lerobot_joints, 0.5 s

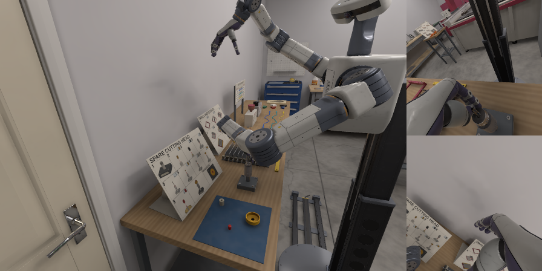R joints 121 12 -77 74 -99 100 -119, 563 0 648, 0 0 -100, 100 0 0, 96, tips 15 -12 123, 21 106 124, 4 106 125, -13 107 122, -28 104 102. L joints 57 24 -73 83 98 -95 -83, 422 68 143, -11 14 -98, 80 60 -1, 0, tips 12 -61 116, 22 -56 127, 6 -62 128, -9 -41 57, -21 -41 52. Torso joints 901. Camera 293 946 630, 37 -85 -37, -93 -37 -5
{"right_j1.pos": 121.5, "right_j2.pos": 12.2, "right_j3.pos": -76.9, "right_j4.pos": 74.3, "right_j5.pos": -98.5, "right_j6.pos": 100.0, "right_j7.pos": -119.2, "right_grip.pos": 100, "right_thumb_x.pos": 14.9, "right_thumb_y.pos": -12.0, "right_thumb_z.pos": 123.1, "right_index_x.pos": 21.1, "right_index_y.pos": 105.6, "right_index_z.pos": 124.2, "right_middle_x.pos": 3.9, "right_middle_y.pos": 106.3, "right_middle_z.pos": 125.3, "right_ring_x.pos": -12.6, "right_ring_y.pos": 106.7, "right_ring_z.pos": 121.6, "right_little_x.pos": -28.1, "right_little_y.pos": 104.4, "right_little_z.pos": 102.2, "left_j1.pos": 57.1, "left_j2.pos": 24.2, "left_j3.pos": -73.3, "left_j4.pos": 83.2, "left_j5.pos": 98.4, "left_j6.pos": -95.4, "left_j7.pos": -83.3, "left_grip.pos": 0, "left_thumb_x.pos": 12.3, "left_thumb_y.pos": -60.7, "left_thumb_z.pos": 116.4, "left_index_x.pos": 22.2, "left_index_y.pos": -56.3, "left_index_z.pos": 126.9, "left_middle_x.pos": 6.3, "left_middle_y.pos": -62.3, "left_middle_z.pos": 128.4, "left_ring_x.pos": -9.4, "left_ring_y.pos": -41.0, "left_ring_z.pos": 57.3, "left_little_x.pos": -21.3, "left_little_y.pos": -40.5, "left_little_z.pos": 51.9, "t1.pos": 901.0}

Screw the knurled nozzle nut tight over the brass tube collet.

{"right_j1.pos": 121.4, "right_j2.pos": 11.7, "right_j3.pos": -77.0, "right_j4.pos": 73.5, "right_j5.pos": -98.7, "right_j6.pos": 99.8, "right_j7.pos": -119.6, "right_grip.pos": 100, "right_thumb_x.pos": 14.9, "right_thumb_y.pos": -12.0, "right_thumb_z.pos": 123.1, "right_index_x.pos": 21.1, "right_index_y.pos": 105.6, "right_index_z.pos": 124.2, "right_middle_x.pos": 3.9, "right_middle_y.pos": 106.3, "right_middle_z.pos": 125.3, "right_ring_x.pos": -12.6, "right_ring_y.pos": 106.7, "right_ring_z.pos": 121.6, "right_little_x.pos": -28.1, "right_little_y.pos": 104.3, "right_little_z.pos": 102.2, "left_j1.pos": 61.7, "left_j2.pos": 19.1, "left_j3.pos": -80.0, "left_j4.pos": 79.1, "left_j5.pos": 97.2, "left_j6.pos": -103.8, "left_j7.pos": -100.6, "left_grip.pos": 0, "left_thumb_x.pos": 18.5, "left_thumb_y.pos": -70.8, "left_thumb_z.pos": 110.2, "left_index_x.pos": 19.0, "left_index_y.pos": -35.4, "left_index_z.pos": 118.1, "left_middle_x.pos": 5.1, "left_middle_y.pos": -39.2, "left_middle_z.pos": 115.9, "left_ring_x.pos": -10.1, "left_ring_y.pos": -42.7, "left_ring_z.pos": 55.7, "left_little_x.pos": -21.1, "left_little_y.pos": -41.0, "left_little_z.pos": 51.1, "t1.pos": 900.6}
